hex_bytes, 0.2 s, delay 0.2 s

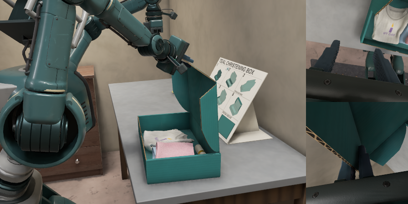R 112 170 1000, 59 38 71, -49 87 -6, 8. L 6 152 1230, 1 100 1, 15 1 -99, 60. Base. Camera 497, -1 29 96, 100 4 0

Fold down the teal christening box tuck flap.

800844800911800726ED480080080080080080073A800800800
